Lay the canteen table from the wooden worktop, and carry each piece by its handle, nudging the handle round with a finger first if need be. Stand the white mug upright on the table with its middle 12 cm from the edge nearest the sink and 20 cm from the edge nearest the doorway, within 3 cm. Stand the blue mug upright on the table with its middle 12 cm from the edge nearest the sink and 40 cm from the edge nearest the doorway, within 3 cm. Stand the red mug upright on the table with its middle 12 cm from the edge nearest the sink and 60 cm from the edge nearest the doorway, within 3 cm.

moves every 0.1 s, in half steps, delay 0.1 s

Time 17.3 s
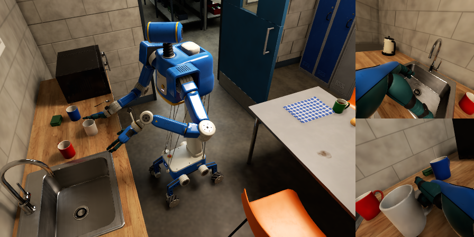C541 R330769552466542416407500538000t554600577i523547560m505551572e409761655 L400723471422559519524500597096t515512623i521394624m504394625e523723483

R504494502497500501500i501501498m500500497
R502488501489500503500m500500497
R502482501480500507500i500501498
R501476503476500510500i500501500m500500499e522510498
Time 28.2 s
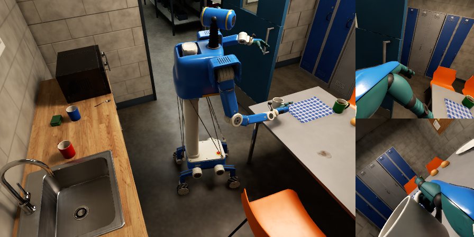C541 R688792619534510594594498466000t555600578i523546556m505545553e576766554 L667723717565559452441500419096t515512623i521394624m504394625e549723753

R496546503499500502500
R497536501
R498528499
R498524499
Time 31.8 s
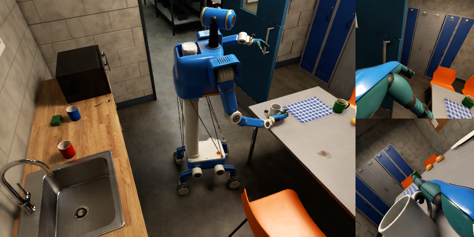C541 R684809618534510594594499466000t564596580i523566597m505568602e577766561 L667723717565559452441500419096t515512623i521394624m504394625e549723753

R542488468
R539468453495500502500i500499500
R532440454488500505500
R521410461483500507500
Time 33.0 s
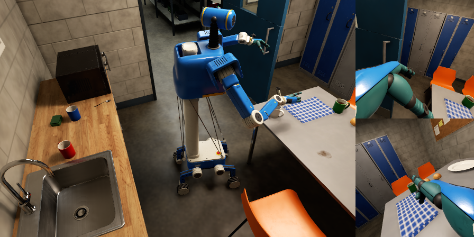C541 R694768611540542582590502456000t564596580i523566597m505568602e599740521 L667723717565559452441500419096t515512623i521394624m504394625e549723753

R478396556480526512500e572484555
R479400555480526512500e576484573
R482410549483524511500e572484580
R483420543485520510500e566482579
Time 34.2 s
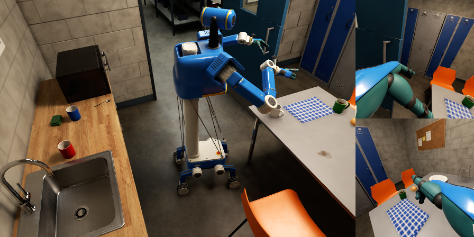C541 R688736629554564555572500430000t564596580i523566597m505568602e624732544 L667723717565559452441500419096t515512623i521394624m504394625e549723753

B500500498
B499499492
B499498484
R497496496 B498496474
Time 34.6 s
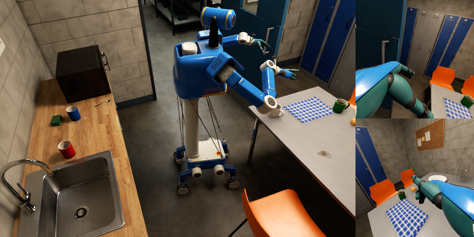C541 R688736627554564554571500429000t564596580i523566597m505568602e623732543 L669723715565559451440500420096t515512623i521394624m504394625e550723752

B498495465
B497494457
B496494449
B495493442
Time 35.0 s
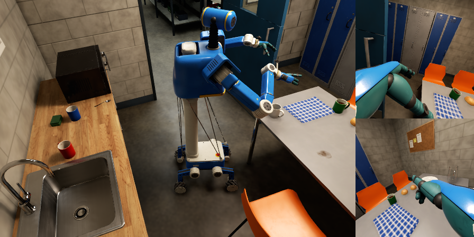C541 R687736608560564548563500422000t564596580i523566597m505568602e614732533 L677723698559559445432500427096t515512623i521394624m504394625e562723748

B495492435
B495491430
B494491426
B493490420
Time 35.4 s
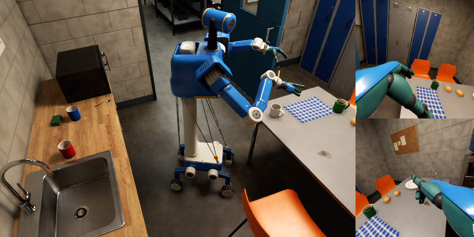C541 R679736576568564536547500412000t564596580i523566597m505568602e595732516 L687723666547559435419500441096t515512623i521394624m504394625e583723738

B493490417
B494489415
B494489415
B493489415
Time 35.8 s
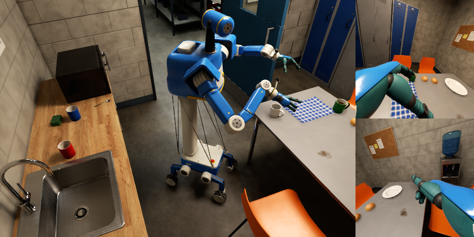C541 R664736542574564521527500404000t564596580i523566597m505568602e565732501 L691723629533559426409500460096t515512623i521394624m504394625e606723719

B493490415
B493490417
B494490420
B494490424
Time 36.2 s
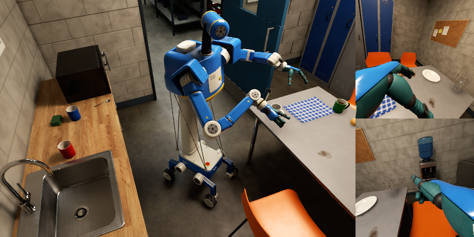C541 R634736505577564500500500400000t564596580i523566597m505568602e533732493 L684723581511559420401500486096t515512623i521394624m504394625e625723694

B494491430
B495492435
B496493441
B496494448
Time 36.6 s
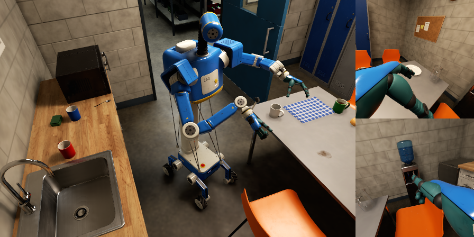C541 R606736484575564484480500402000t564596580i523566597m505568602e503732492 L670723548495559419400500506096t515512623i521394624m504394625e636723670

B496494456
B497495464
B498496472
B499498482
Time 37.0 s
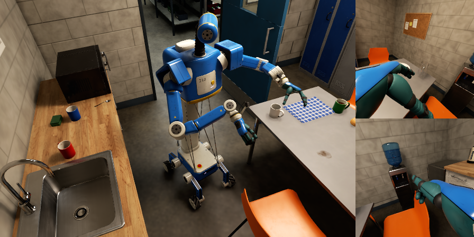C541 R588736474573564475468500405000t564596580i523566597m505568602e485732495 L659723530485559421402500518096t515512623i521394624m504394625e640723654

B500499491
B500500496
B500500494
B501500489
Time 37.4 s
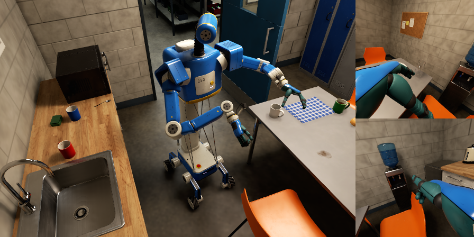C541 R584736472572564473465500406000t564596580i523566597m505568602e480732496 L657723526483559421402500521096t515512623i521394624m504394625e641723649

B502499483
B502498477
B502498471
B503498465
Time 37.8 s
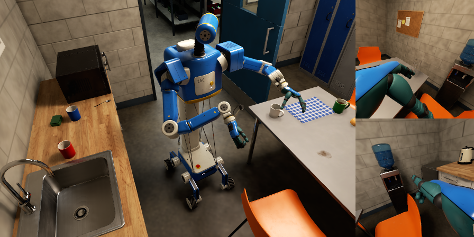C541 R576736468570564469460500408000t564596580i523566597m505568602e475732497 L652723518478559422404500527096t515512623i521394624m504394625e643723643

B504498460
B504498454
B504498449
R497498501 B505497444
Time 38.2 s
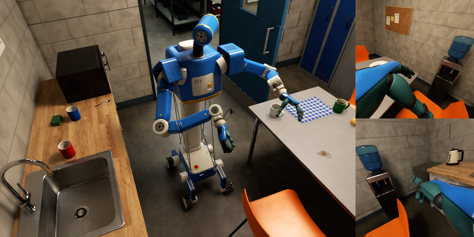C541 R558736460566564461449500414000t564596580i523566597m505568602e462732501 L640723500469559425408500538096t515512623i521394624m504394625e646723626

B505497440
B505496436
B506496431
B507496428
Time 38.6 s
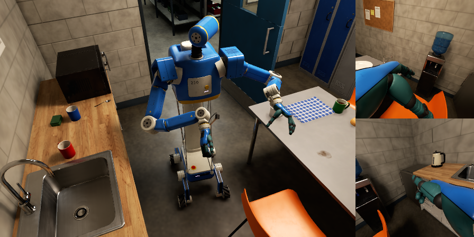C541 R535736453559564451436500423000t564596580i523566597m505568602e445732510 L622723481458559431414500552096t515512623i521394624m504394625e647723601

B506496425
B506495421
B507495419
B507496417
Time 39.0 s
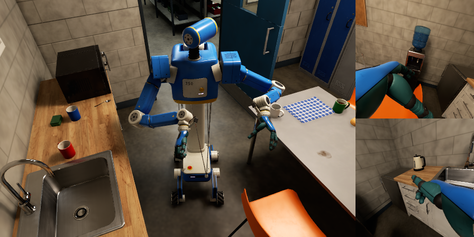C541 R500736449547564439421500438000t564596580i523566597m505568602e424732525 L591723458444559442428500569096t515512623i521394624m504394625e642723570

B507496415
B507495413
B508495412
B507495412
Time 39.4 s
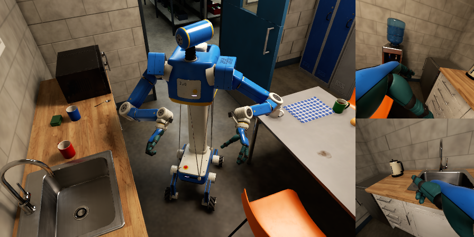C541 R456736456529564429407500463000t564596580i523566597m505568602e406732546 L545723439430559460450500586096t515512623i521394624m504394625e628723537

B507495411
B507495411
B508495410
B508495411
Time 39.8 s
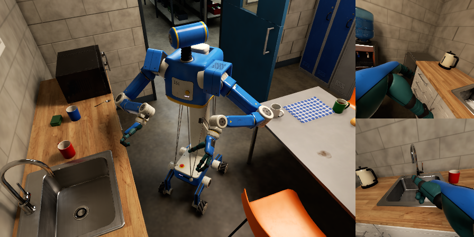C541 R418736473509564424401500488000t564596580i523566597m505568602e393732573 L500723434422559479474500596096t515512623i521394624m504394625e605723507

B508495412
B507495415
B507495417
B507495418
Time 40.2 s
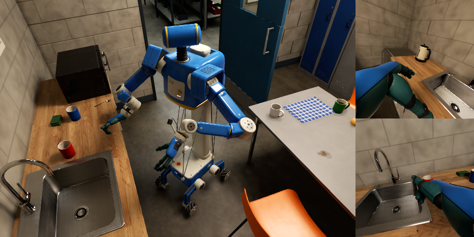C541 R387736498490564424401500513000t564596580i523566597m505568602e388732602 L456723439419559499499500600096t515512623i521394624m504394625e576723484

B506496421
B506496424
B506496427
B506496431
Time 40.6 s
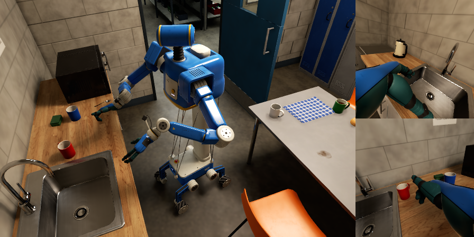C541 R365736527473564428406500535000t564596580i523566597m505568602e389732628 L419723454421559517521500598096t515512623i521394624m504394625e545723470

B505496435
B505497439
B505497445
B505497449
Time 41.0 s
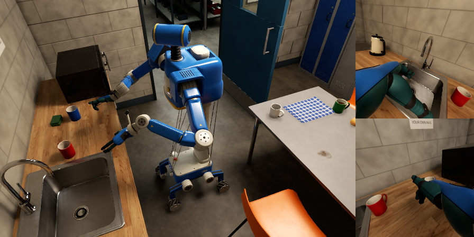C541 R352736554460564434415500552000t564596580i523566597m505568602e395732649 L392723473426559532539500592096t515512623i521394624m504394625e518723465

B504497453
B503498459
B503499464
B503499470
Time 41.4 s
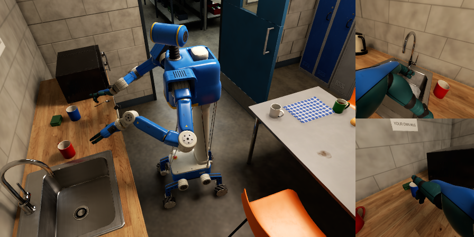C541 R346736574452564440422500563000t564596580i523566597m505568602e402732664 L375723488431559541551500586096t515512623i521394624m504394625e498723464

B502499476
B501499481
B501499487
B501499493
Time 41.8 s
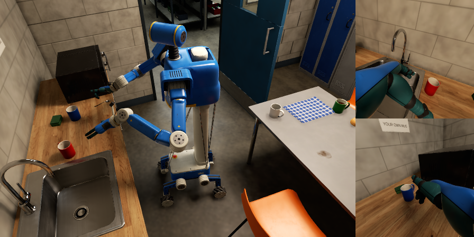C541 R344736585448564443426500568000t564596580i523566597m505568602e406732671 L367723497433559546556500583096t515512623i521394624m504394625e487723464

hold
hold
hold
R481500506
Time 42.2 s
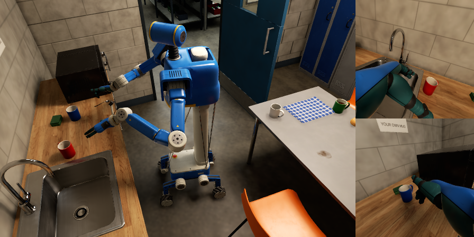C541 R344736586447564444427500568000t564596580i523566597m505568602e407732672 L366723498434559546557500582096t515512623i521394624m504394625e485723465

R458504511
R432506515499498502500
R420508518e490484506
R407510520497498501500e486480501
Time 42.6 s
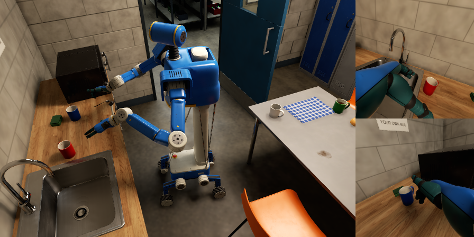C541 R335737587448564443426500568000t564596580i523566597m505568602e406731673 L366723498434559546557500582096t515512623i521394624m504394625e485723465

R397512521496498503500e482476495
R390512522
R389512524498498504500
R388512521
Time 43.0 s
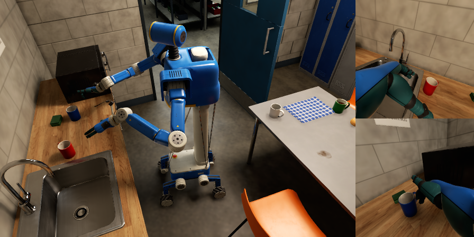C541 R314740591448562442426500567000t564596580i523566597m505568602e403727672 L366723498434559546557500582096t515512623i521394624m504394625e485723465

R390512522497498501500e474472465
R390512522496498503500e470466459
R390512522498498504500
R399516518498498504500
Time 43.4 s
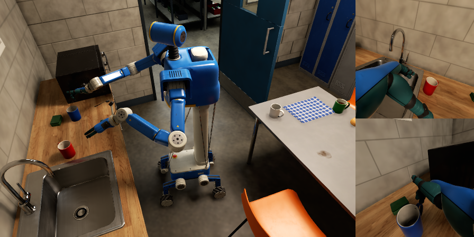C541 R295743595448561440425501566000t564596580i523566597m505568602e398722666 L366723498434559546557500582096t515512623i521394624m504394625e485723465

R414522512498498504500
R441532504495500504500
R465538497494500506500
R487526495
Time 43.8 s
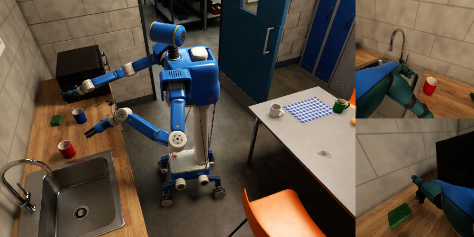C541 R277748597448559438424500565000t564596580i523566597m505568602e394717653 L366723498434559546557500582096t515512623i521394624m504394625e486723465

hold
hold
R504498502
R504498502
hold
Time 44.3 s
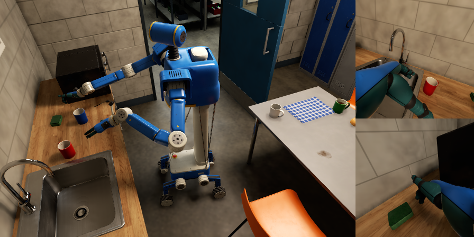C541 R275751596447557438424500565000t564596580i523566597m505568602e394717649 L366723498434559546557500582096t515512623i521394624m504394625e486723465

R506496501
R521496495500496500500
R538496489500490500500
R557498483500486500500e514522549
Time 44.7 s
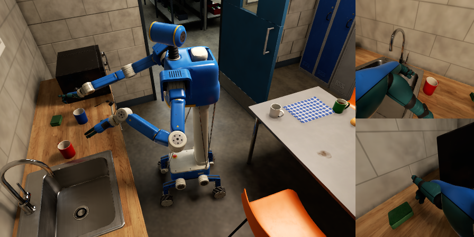C541 R277751595447558437423500564000t564596580i523566597m505568602e394718650 L366723498434559546557500582096t515512623i521394624m504394625e486723465

R566496479497484501500e517524553
R567496477498482499500e517520548
R563498477498482499500e515518540
R552496480500486500500
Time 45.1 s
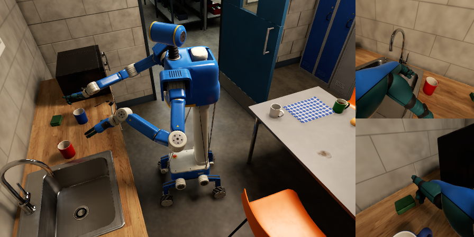C541 R287751591453557433418500558000t564596580i523566597m505568602e398723660 L366723498434559546557500582096t515512623i521394624m504394625e486723465

R540498485500490500500
R524496493500494500500
hold
hold
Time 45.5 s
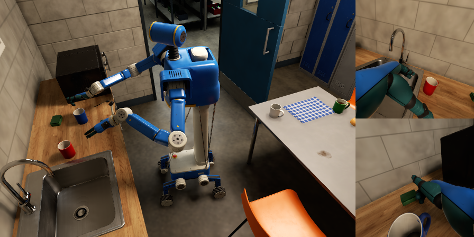C541 R296751588459557429414500550000t564596580i523566597m505568602e400725665 L366723498434559546557500582096t515512623i521394624m504394625e486723465

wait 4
R503496504
hold
hold
hold
R499520502496494503500
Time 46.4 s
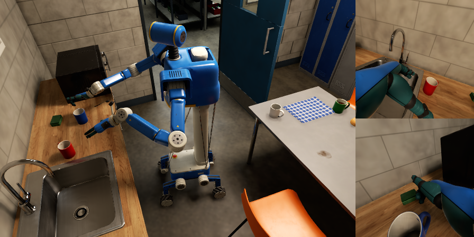C541 R296751587459557429413500550000t564596580i523566597m505568602e400725666 L366723498434559546557500582096t515512623i521394624m504394625e486723465

R496542500491490504500
R494564499487488507500
R493564496485488507500
R505558496487490507500
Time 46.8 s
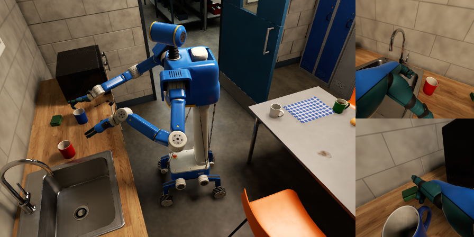C541 R295760587462552423410500544000t564596580i523566597m505568602e401728664 L366723498434559546557500582096t515512623i521394624m504394625e486723465

R516540495491492504500
R527522496496500503500
R527506501499508502500
R520500504499514502500
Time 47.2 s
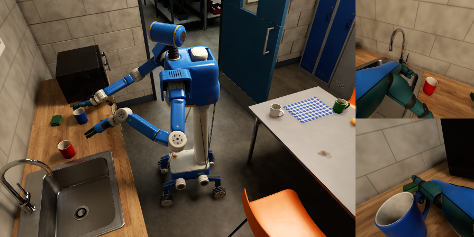C541 R298767585464547420409500541000t564596580i523566597m505568602e405734662 L366723498434559546557500582096t515512623i521394624m504394625e485723465

R512496507500516500500e517524489
R507498508500516500500
R505496507500518500500
R507498508498518499500
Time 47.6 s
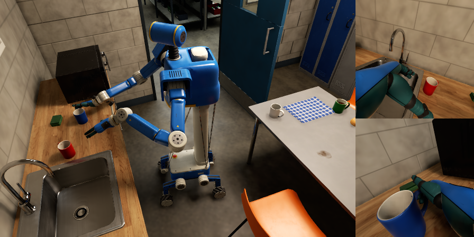C541 R300767586456547423413500549000t564596580i523566597m505568602e409740661 L366723498434559546557500582096t515512623i521394624m504394625e486723465

R507498508500518500500
R507498508500518500500
R507498508500518500500
R507496508499518502500
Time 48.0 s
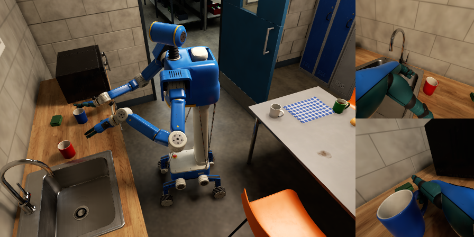C541 R301767588447547430420500560000t564596580i523566597m505568602e412744657 L366723498434559546557500582096t515512623i521394624m504394625e485723465

R507498508499516502500m499500501
R508498507500516500500
R508496507500518500500
R508496507500518500500
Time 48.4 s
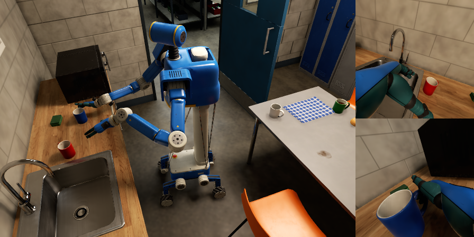C541 R301767589440547435426500568000t564596580i523566597m504568603e415747653 L366723498434559546557500582096t515512623i521394624m504394625e485723465

R508498507500516500500
Rm501500499
hold
hold
